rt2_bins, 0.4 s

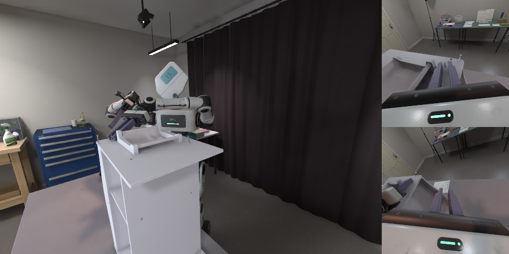R 557 -170 539, 84 3 -55, -29 -81 -50, 18. L 734 12 534, 89 -13 -43, -14 -99 0, 18. Base. Camera 1219 511 703, -92 -32 -22, -32 95 -3

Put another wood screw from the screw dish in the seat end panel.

0 133 93 102 146 140 108 226 112 131 142 128 128 128 218 128 128 128
